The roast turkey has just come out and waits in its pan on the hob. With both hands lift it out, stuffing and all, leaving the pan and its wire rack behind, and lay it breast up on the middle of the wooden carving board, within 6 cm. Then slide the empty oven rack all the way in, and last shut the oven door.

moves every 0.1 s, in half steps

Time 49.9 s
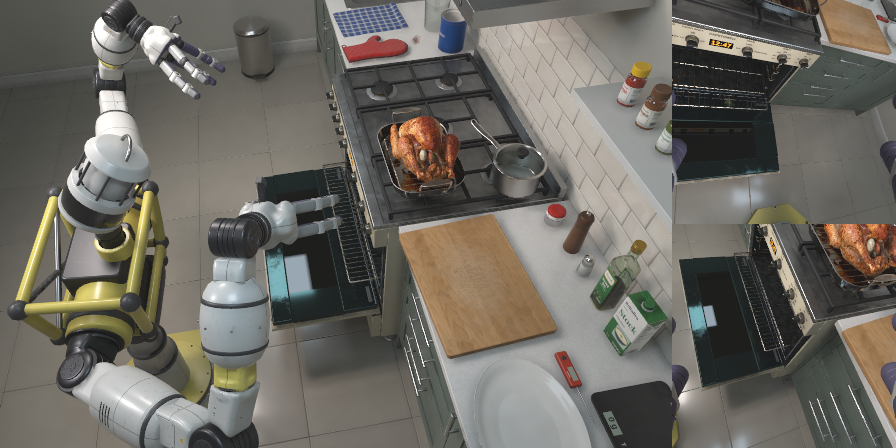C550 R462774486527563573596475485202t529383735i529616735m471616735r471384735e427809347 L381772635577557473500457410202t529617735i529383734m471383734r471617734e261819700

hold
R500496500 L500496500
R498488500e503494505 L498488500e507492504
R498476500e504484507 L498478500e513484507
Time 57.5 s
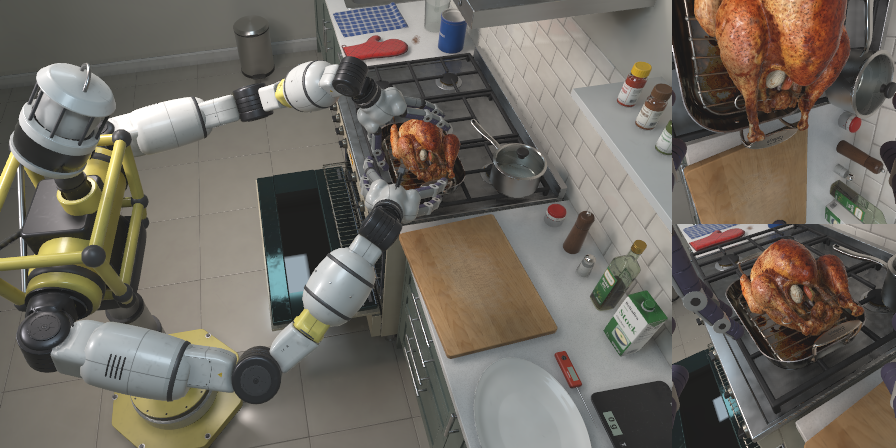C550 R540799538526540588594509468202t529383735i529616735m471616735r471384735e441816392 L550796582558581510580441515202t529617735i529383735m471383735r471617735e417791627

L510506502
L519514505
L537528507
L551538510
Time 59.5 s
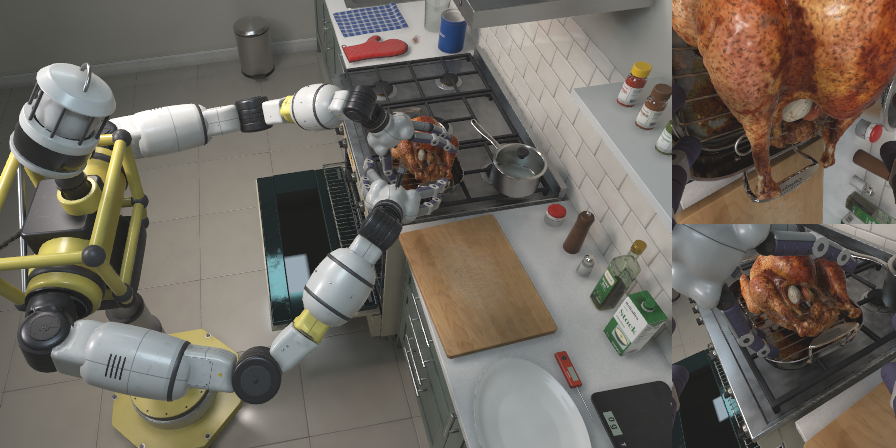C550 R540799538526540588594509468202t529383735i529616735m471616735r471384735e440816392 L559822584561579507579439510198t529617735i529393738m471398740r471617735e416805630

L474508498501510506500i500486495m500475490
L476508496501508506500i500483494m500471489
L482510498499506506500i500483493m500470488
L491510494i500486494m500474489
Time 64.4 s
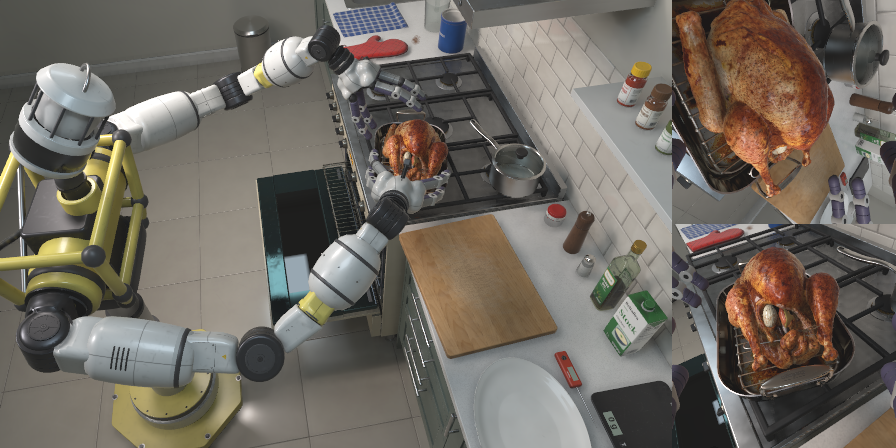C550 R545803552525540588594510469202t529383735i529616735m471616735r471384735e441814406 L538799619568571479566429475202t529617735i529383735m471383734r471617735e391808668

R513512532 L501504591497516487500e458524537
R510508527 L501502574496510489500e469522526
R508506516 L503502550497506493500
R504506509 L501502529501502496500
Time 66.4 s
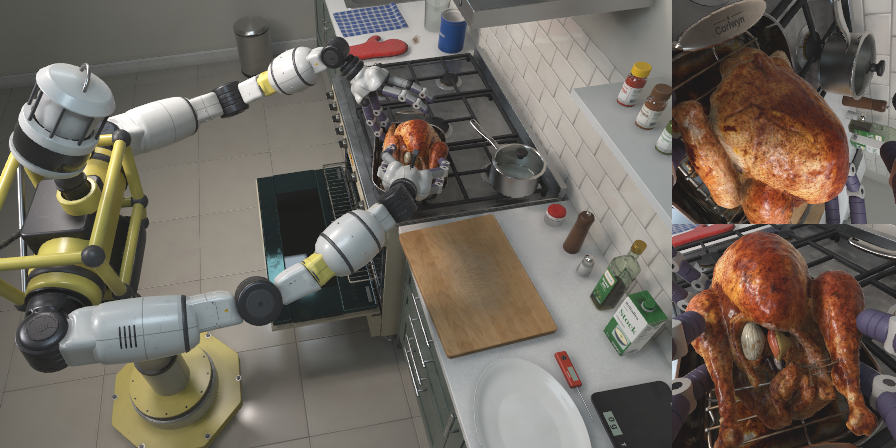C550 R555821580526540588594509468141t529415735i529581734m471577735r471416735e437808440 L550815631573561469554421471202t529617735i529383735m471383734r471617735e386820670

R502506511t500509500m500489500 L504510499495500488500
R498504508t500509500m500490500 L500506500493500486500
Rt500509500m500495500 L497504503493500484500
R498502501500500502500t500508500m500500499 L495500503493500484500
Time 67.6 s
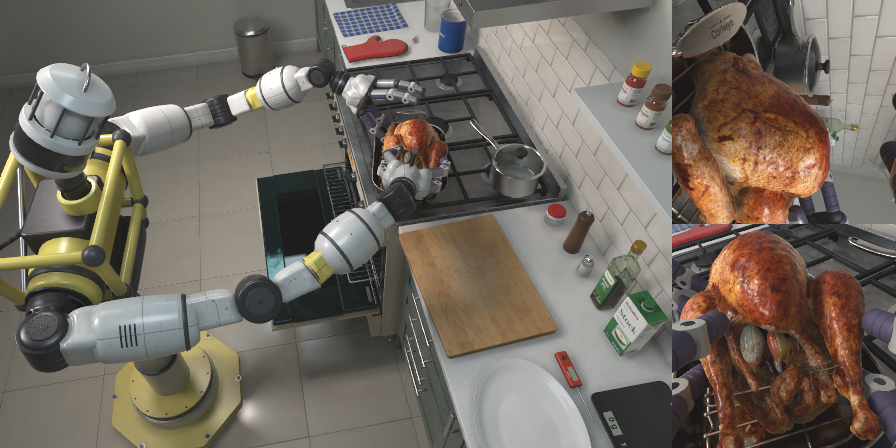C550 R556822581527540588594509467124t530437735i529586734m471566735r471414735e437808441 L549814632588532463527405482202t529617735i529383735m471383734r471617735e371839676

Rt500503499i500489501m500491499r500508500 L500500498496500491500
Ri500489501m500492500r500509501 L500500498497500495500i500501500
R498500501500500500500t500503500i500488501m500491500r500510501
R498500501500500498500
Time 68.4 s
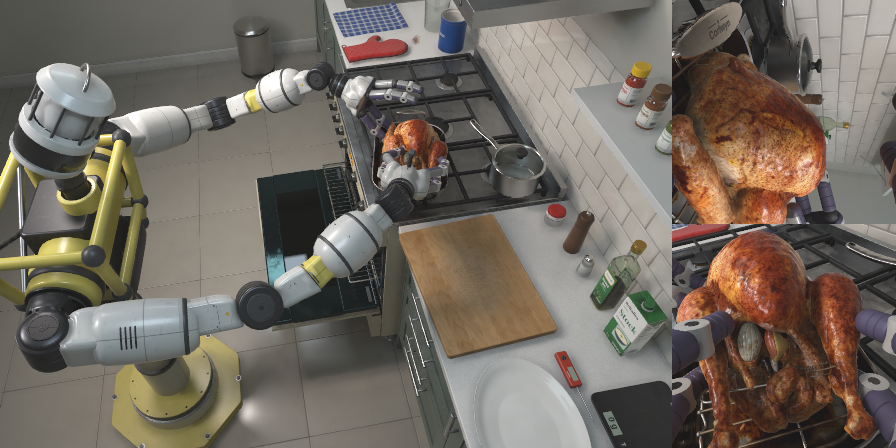C550 R555822581530539587594503466114t530441734i529580735m471561735r471416735e437811438 L549814632589527463523404483202t529617735i529383734m471383735r471617735e369841676

R497508503498498489500t500498500i500495500m500497499r500506500 Li500501501
R499506504498498491500
hold
Rm500497500
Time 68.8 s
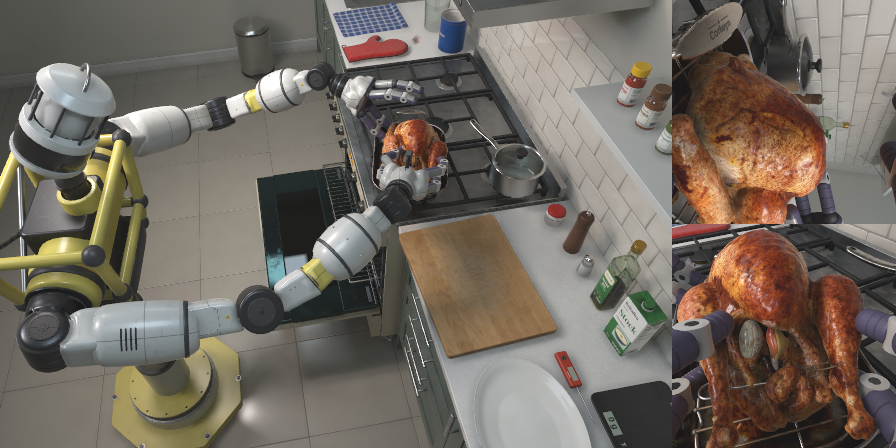C550 R555822581531537588594500467114t530441734i529581735m471561734r471415734e438813436 L549814632589527462523404483202t529617735i529383734m471383735r471617735e369841676

Li500502501
hold
L501498496t500494500r500494500
R499502506497500493500 L501496496498502500500t500488500i500501501r500488500
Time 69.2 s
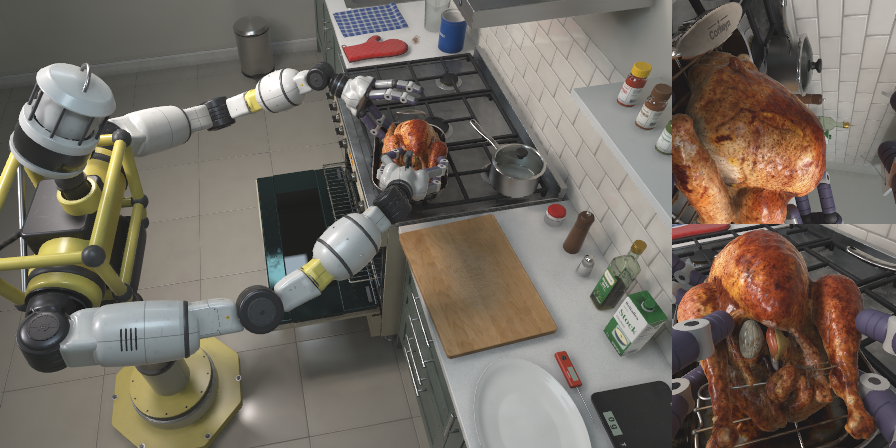C550 R555822581531537588594500467114t530441734i529581735m471561734r471416734e438813436 L549814632589528463523404483202t529615735i529382734m471383735r471615735e369841676

R498500508498500491500 L503494495500504500500t500489500r500488500
R498494510497500487500 L504488493500508500500t500492500i500502501r500490500
R497484514497500485500 L505480489500512498500t500495500i500503501r500496500
R495474513497500485500 L505472489502512499500t500502501i500508503m500505502
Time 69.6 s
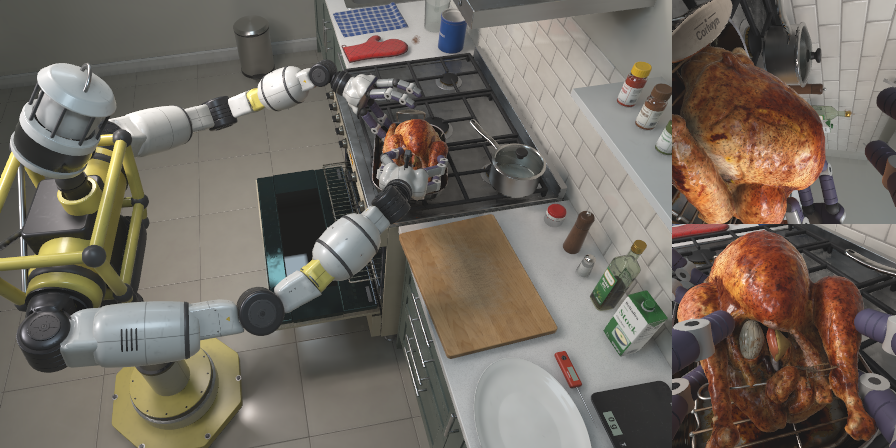C550 R555822581532537587594497467113t530442734i529580735m471562735r471415734e438814436 L550813631586528456521404480200t529601735i529376731m471380733r471601735e371840675

R495464513497500485500 L503462486502512500500t500500502i500521507m500518505r500489502
R493454513498500483500 L501452486500512500500t500490504i500536511m500532509r500475504
R491446512e501488502 L497442485500510498500t500480504i500547513m500543511r500466504
R489442512496498483500t500498500i500494500m500493499r500507501e503482507 L498434483500508500500i500543511m500540509r500475502
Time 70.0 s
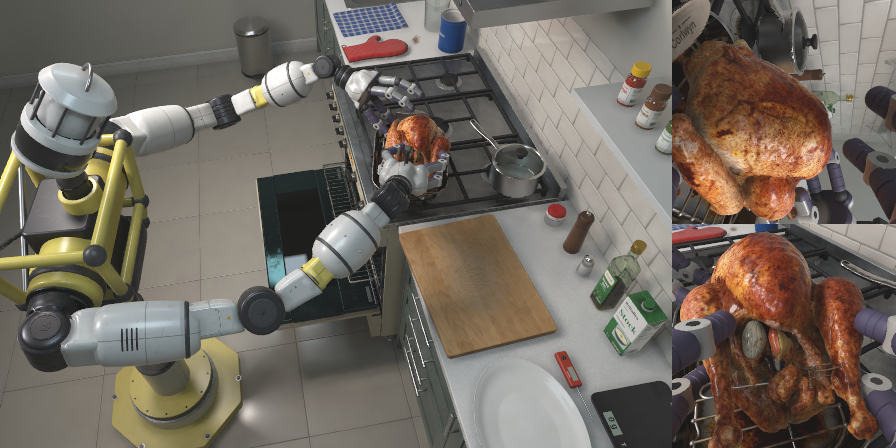C550 R556818581533536587594496466112t530443733i529580734m471564735r471417734e438813435 L550810630582528451518405476177t529592739i529389736m471390737r471577739e375837673

R486442515 L498430481500506502500i500536508m500534507
R486450517t499497501r500507501 L499434479
R486458517t499497501i500491501m500490499r500508501 L498442481r500499500
R488468518t499498501i500490501m500489499r500509501 L498454483t500519495i500499496m500502495r500535496
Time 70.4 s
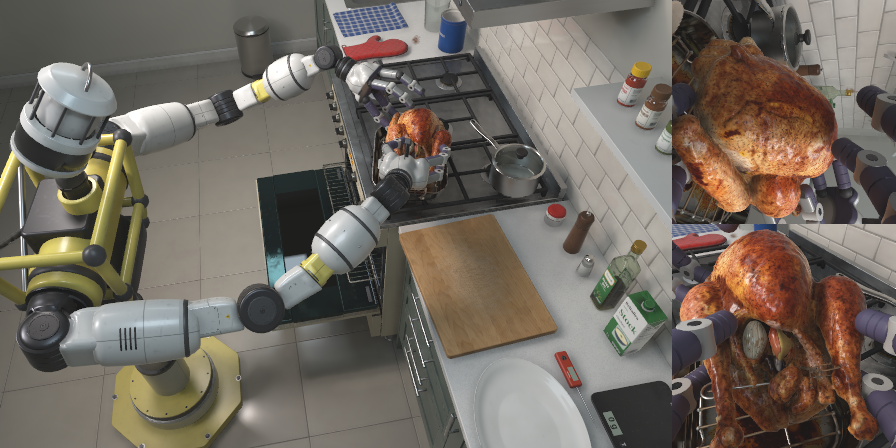C550 R556810581534535587594495466111t530444733i529580734m471565735r471418734e438809435 L550803630580531449519406472157t529584740i529402739m471398739r471566739e378832673

Rt499499500i500489501m500487498r500510501 L500462484t500516495i500499494m500501494
Rt499500500i500488501m500486498r500512501 Li500501495m500505494
Li500511499m500516499
R492474508t500497501i500495501m500493500r500508502 L496468491t500500499i500517503m500522502r500502499
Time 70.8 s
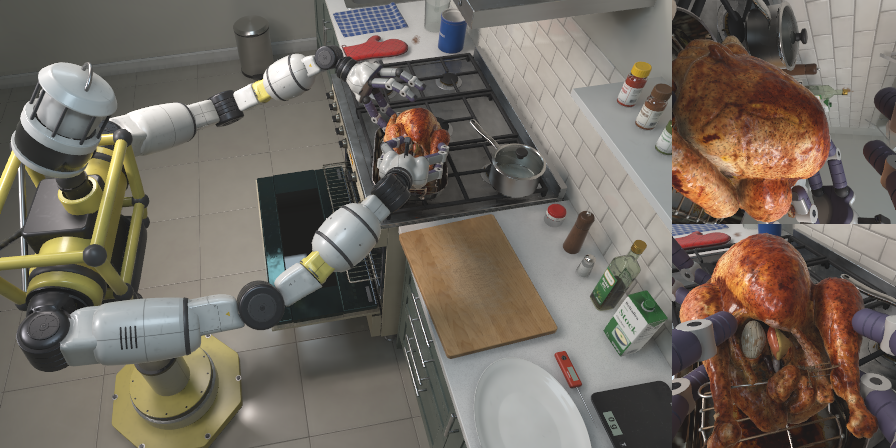C550 R555810582532536588594495467108t529444733i529578735m471563735r471416734e438808437 L551802629580529448518405474186t529599735i529387728m471384728r471599735e378832673

R492466506t500495501i500497501m500495500r500505502 L494458490i500520505m500525505
R494454507i500497500r500506501 L496444489i500522506m500528506
R495434503m500495499 L498422483i500524507m500531507
R496416493 L500404473i500526508m500534508
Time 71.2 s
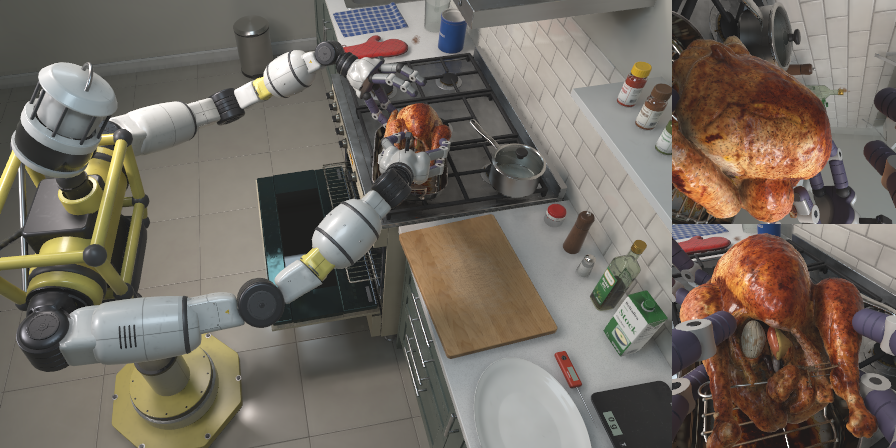C550 R556803581533536587594495467110t529443734i529578735m471563735r471416734e439805436 L551796628580529448518405474183t529599734i529391730m471388729r471599735e380829672

R501414471 L505400452496500501500i500527508m500535509
R506426450 L511412427i500527507m500536508
R513452429497500487500 L521436404i500526506m500536507
R517474418497500487500 L526456391494500499500i500525506m500536507e545492455
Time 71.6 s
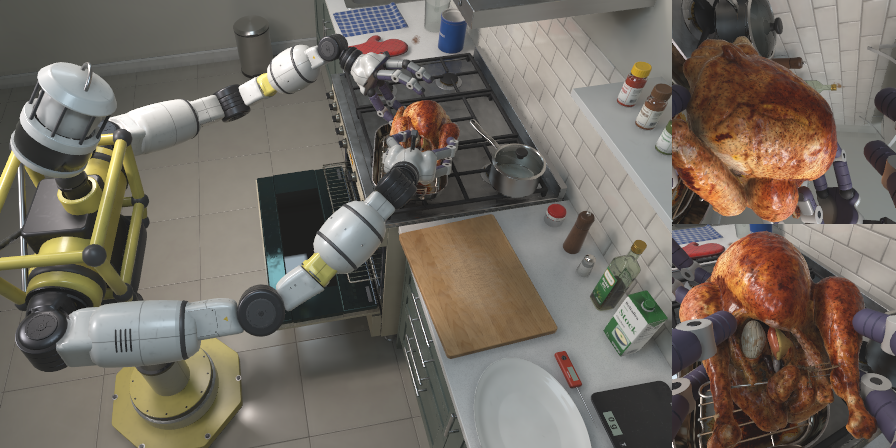C550 R559793567534536587594494465109t530443734i529578734m471564735r471416734e441800428 L555786615580531448519406472174t529599734i529400734m471395733r471599735e387822668

R518484414496500489500 L525464387i500523505m500536506e546498451
R516484413 L523464386492500498500m500536505
R514482415496500489500 L523462386492500498500i500521504m500535505
R513482417 L523462386492502498500m500535504
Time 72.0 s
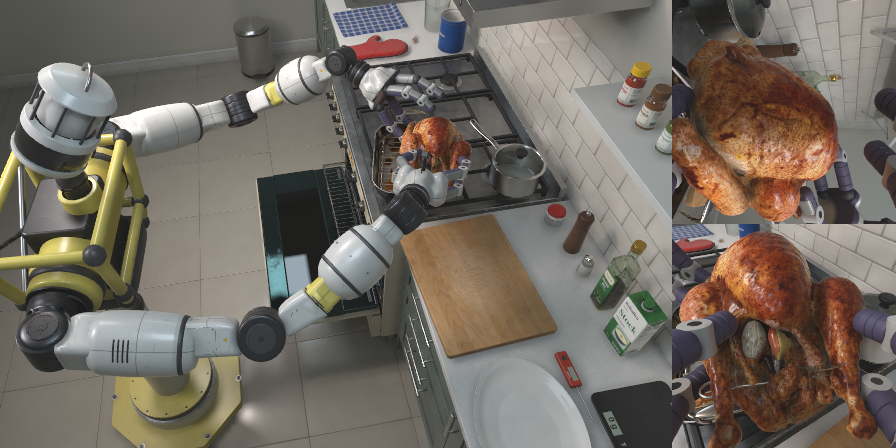C550 R565793546536535586593494464109t530444734i529579734m471564735r471416734e443803413 L561786594579531447518406472171t529599734i529402735m471398734r471599735e395822659

R515482417 L523464386m500536504
R516484415e498508454 L523464384i500519503m500536504
R514484415495500488500 L523464384492500498500m500536504
R514482415 L523464384i500518503
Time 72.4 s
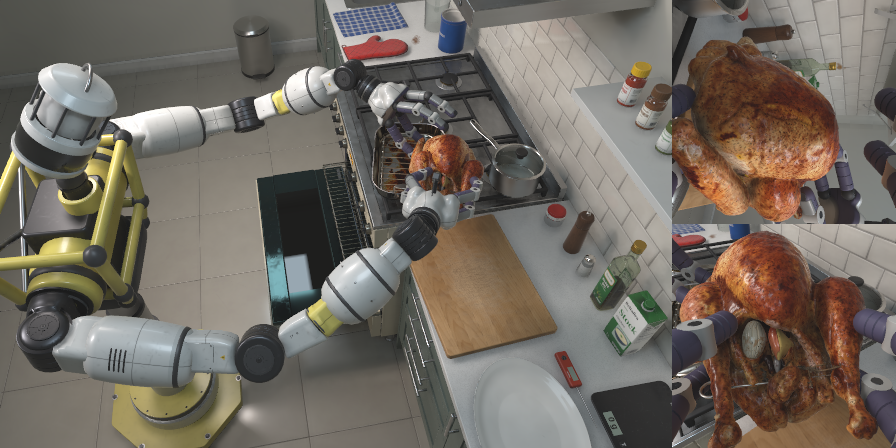C550 R571793525537536586592494462109t530444734i529579734m471564735r471417734e443806401 L568787573578532446518406471171t529599734i529403735m471399734r471599735e404820648

R516482415 L523462386493500496500m500537504
R516482415496498489500 L523464386493500496500i500517502
R516484415 L525462387
R515484417495500488500 L523464386492500498500i500516502m500537503
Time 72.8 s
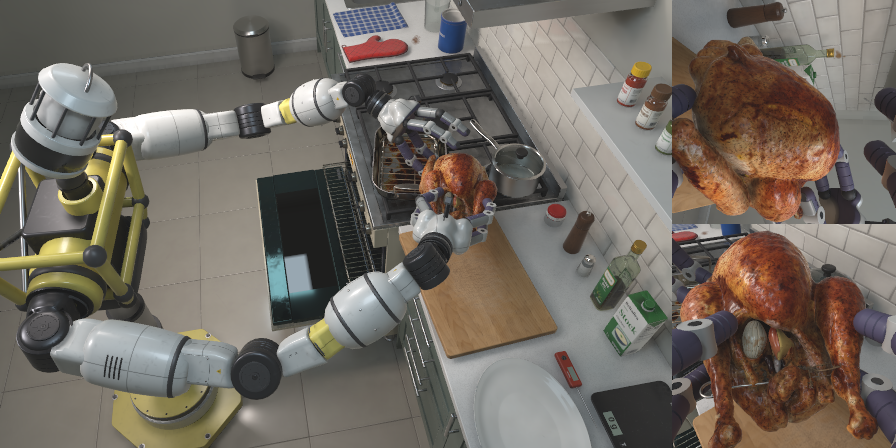C550 R576793504538535586592494461109t530444734i529579734m471565735r471417734e442806391 L574787552577532445518406471170t529599734i529404735m471399734r471599735e411818636

R516486415 L523466386i500515502e535488422
R515490417 L522472388491500496500i500514502m500538503
R514502423 L521482394
R513514429495500488500 L519492400492500498500i500513502
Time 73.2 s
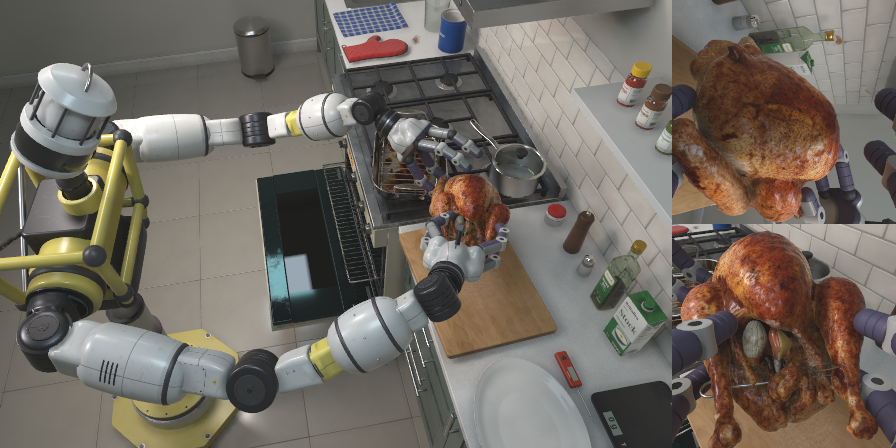C550 R582796483539535585592494460109t530444734i529579734m471565735r471417734e441805383 L580790532576532444518406471170t529599734i529404735m471400734r471599735e418816621

R511522437 L516502407i500512502
R512530441 L515510411m500538503
R510540451494498490500 L512520421i500511501
R508546459 L511526429i500510501
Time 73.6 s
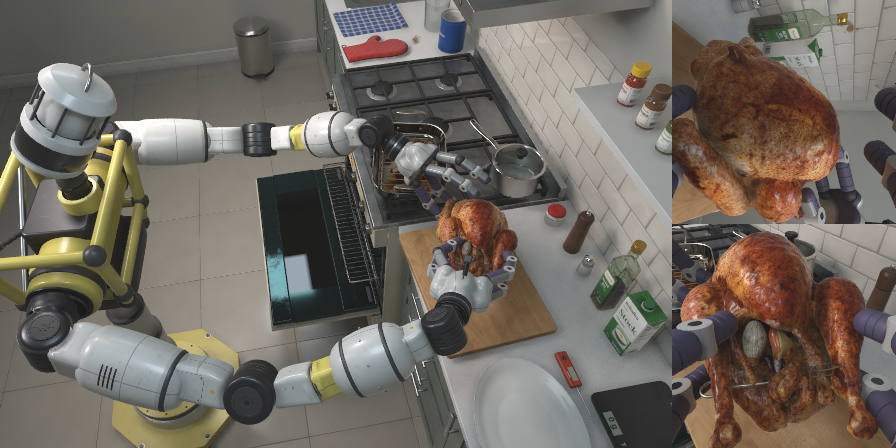C550 R585807468540535585591494459109t530444734i529579734m471565735r471417734e440808378 L585801517576532443518406471170t529599734i529404735m471400734r471599735e420817610

R504550466 L506530438
R503550472 L505528446i500509501m500539503
R501548478 L506528450
R502546482 L504526456492500498500i500508501
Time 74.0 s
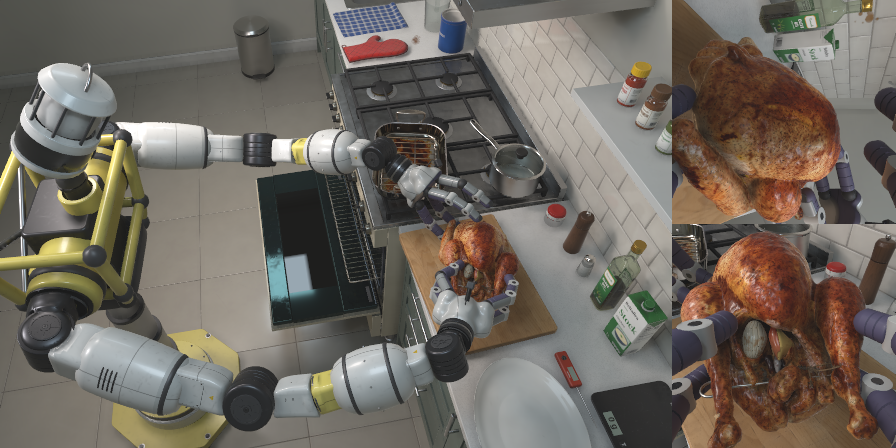C550 R588821460540535585591494459109t530444734i529579734m471565735r471417734e438814376 L587815508576532443517406471170t529599734i529403735m471399734r471599735e420823603

R499534494 L501514467
R495522505 L499502479i500508502m500540503
R493514513 L495494485i500507502
R493510513494498490500 L495490486
